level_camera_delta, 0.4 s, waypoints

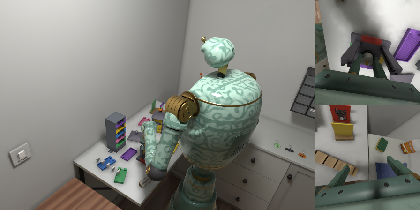R 373 943 1480, -23 82 53, 33 -45 83, 110. L 22 1033 1059, 5 99 9, -84 -1 55, 32. Base. Camera 1082, 4 54 84, 100 -7 0

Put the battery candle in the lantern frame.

R500500500 L500507500500500500496 B500500500
